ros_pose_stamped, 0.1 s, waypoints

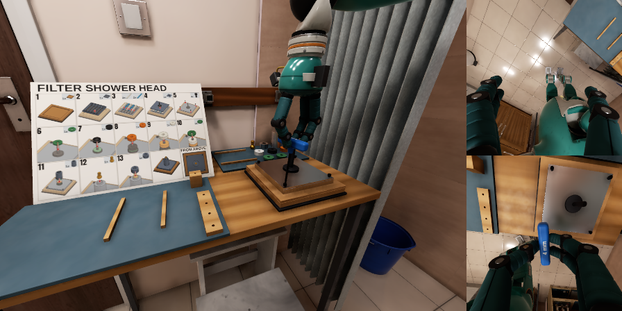R 275 -407 152, 1 0 -100, -38 -93 -1, 10, tips 0 -14 145, 12 14 146, -12 14 146. L 342 184 389, 0 0 -100, 0 -100 0, 126, tips 0 75 145, 12 -74 147, -12 -74 147. Base. Head -52 22. Camera 165 -73 251, 58 -73 -37, -78 -62 0
right_pose: {position: {x: 0.2748, y: -0.4074, z: 0.1523}, orientation: {x: -0.981, y: 0.193, z: -0.006, w: 0.002}}
right_gripper: {position: 0.0102}
right_thumb: {thumb_x: 0.0000, thumb_y: -0.0136, thumb_z: 0.1451}
right_index: {index_x: 0.0115, index_y: 0.0136, index_z: 0.1465}
right_middle: {middle_x: -0.0115, middle_y: 0.0139, middle_z: 0.1459}
left_pose: {position: {x: 0.3415, y: 0.1839, z: 0.3890}, orientation: {x: 1.000, y: 0.000, z: -0.002, w: 0.000}}
left_gripper: {position: 0.1261}
left_thumb: {thumb_x: 0.0000, thumb_y: 0.0751, thumb_z: 0.1454}
left_index: {index_x: 0.0115, index_y: -0.0740, index_z: 0.1466}
left_middle: {middle_x: -0.0115, middle_y: -0.0740, middle_z: 0.1466}
base: {forward: 0.0000, left: 0.0000, turn_left: 0.000}
head: {pan: -0.900, tilt: 0.383}

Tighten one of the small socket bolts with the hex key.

right_pose: {position: {x: 0.2760, y: -0.4063, z: 0.1522}, orientation: {x: -0.974, y: 0.225, z: -0.004, w: 0.003}}
right_gripper: {position: 0.0000}
right_thumb: {thumb_x: 0.0000, thumb_y: 0.0047, thumb_z: 0.1367}
right_index: {index_x: 0.0115, index_y: -0.0033, index_z: 0.1392}
right_middle: {middle_x: -0.0115, middle_y: -0.0016, middle_z: 0.1396}
left_pose: {position: {x: 0.3415, y: 0.1840, z: 0.3889}, orientation: {x: 1.000, y: 0.000, z: -0.001, w: 0.000}}
base: {forward: 0.0000, left: -0.0001, turn_left: 0.000}
head: {pan: -0.888, tilt: 0.382}
